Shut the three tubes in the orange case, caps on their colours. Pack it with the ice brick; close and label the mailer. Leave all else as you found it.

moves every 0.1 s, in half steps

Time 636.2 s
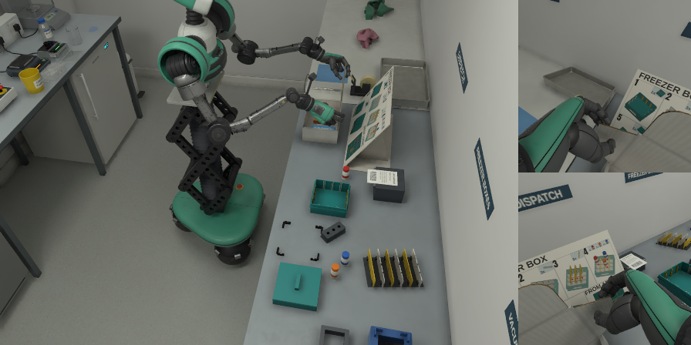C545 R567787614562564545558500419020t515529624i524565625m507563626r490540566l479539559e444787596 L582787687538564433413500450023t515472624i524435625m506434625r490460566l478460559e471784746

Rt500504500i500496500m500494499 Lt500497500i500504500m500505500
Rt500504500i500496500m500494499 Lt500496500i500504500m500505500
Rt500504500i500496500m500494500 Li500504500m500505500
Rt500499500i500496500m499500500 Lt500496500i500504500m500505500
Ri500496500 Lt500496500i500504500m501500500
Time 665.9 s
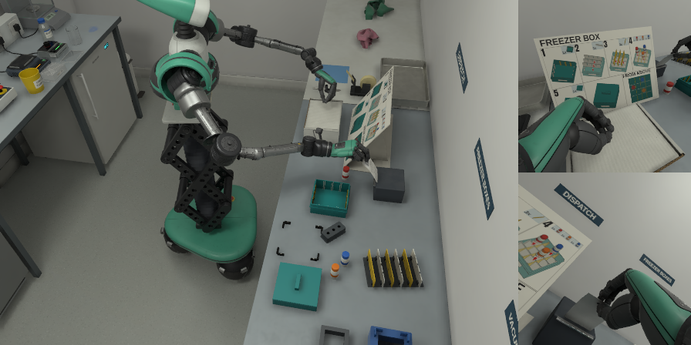C545 R584794554573567486565425488000t516540623i523552624m506552623r490541558l479541552e456757532 L559801660485585449404500527000t515458623i524450625m506450625r490458560l479460555e471759737

R459448508i500496499l500501499
Rm499496499r499501499
Rr499502499
R502500498t500508497i499496499m500496498
hold
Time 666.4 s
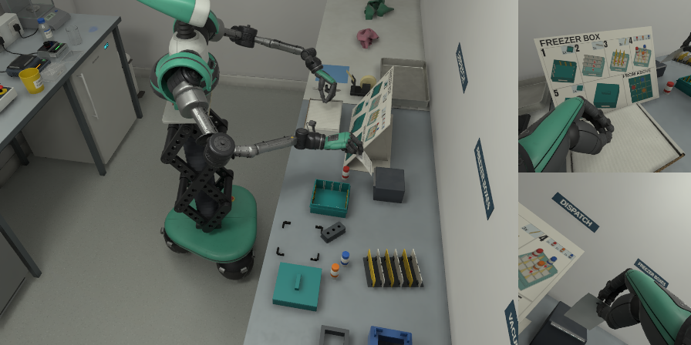C545 R578786555573567486566426488000t516540623i523551625m506552624r490543556l478542551e452753528 L559801660485585449404500527000t515458623i524450625m506450625r490458560l479460555e471759737

hold
hold
R500496498
hold
hold
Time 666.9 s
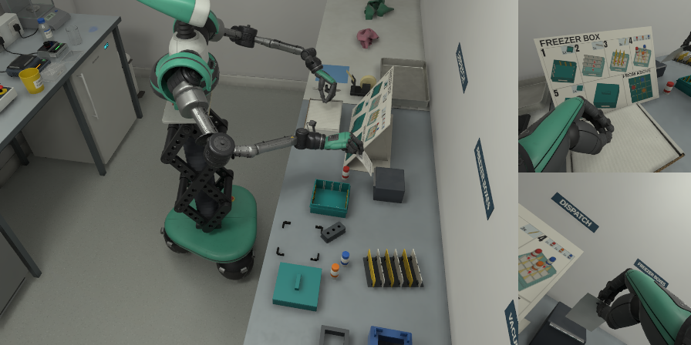C545 R578785555573567486565425488000t516540623i523551625m507551623r490543556l478542551e452753528 L559801660486585449404500527000t515458623i524450625m506450625r490458560l479460555e471758737

hold
R460494526500500498500 L522470511491498502500
R420490550499500496500 L544440522483496503500
R396488564499500494500m499496498 L557420531479494504500
R398486564499498494500e462484478 L555424530478494506500
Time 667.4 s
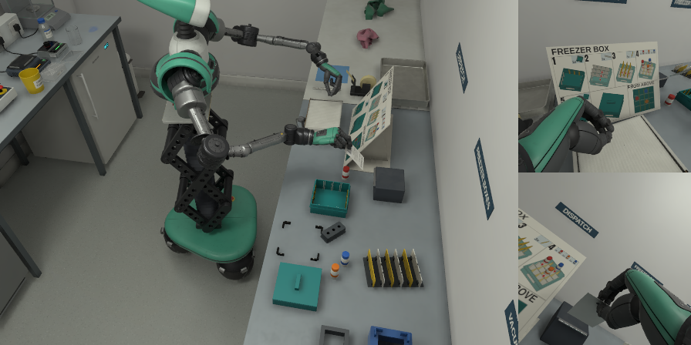C545 R566784563575565486564424488000t516540623i523551625m506551623r490543556l478542551e446752524 L566792663485579441403500525000t515458623i524450625m506450625r490458560l479460555e474756735

R401486569499498494500 L557424529478494506500
R406490574499498494500 L554430526481494504500
R417494584499500494500 L535454516
R430496596500500492500 L513482507496498501500
R450500608500500492500e526558540
